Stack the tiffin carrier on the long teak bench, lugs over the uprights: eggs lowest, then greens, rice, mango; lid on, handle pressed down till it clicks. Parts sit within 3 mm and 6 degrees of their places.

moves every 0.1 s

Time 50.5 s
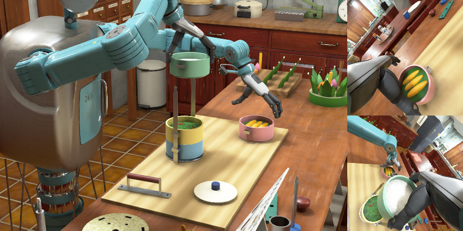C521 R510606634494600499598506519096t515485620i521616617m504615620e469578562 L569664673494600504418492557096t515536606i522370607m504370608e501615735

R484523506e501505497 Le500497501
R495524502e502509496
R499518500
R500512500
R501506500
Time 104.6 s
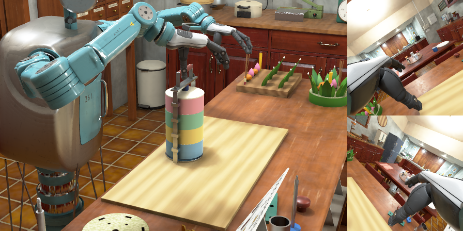C521 R519599585535592520594467490096t515490624i521603625m504605626e434589525 L551618690530588463418544537096t515510623i521396625m504396625e473605773

hold
hold
hold
hold
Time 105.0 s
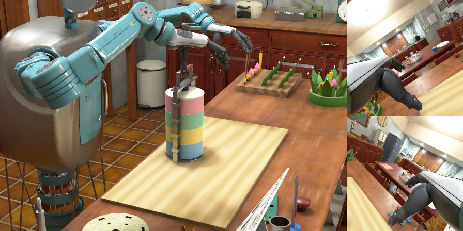C521 R519599585535592520594467490096t515490624i521603625m504605626e434589525 L551618690530588463418544537096t515510623i521396625m504396625e473605773

hold
hold
hold
hold
hold
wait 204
done
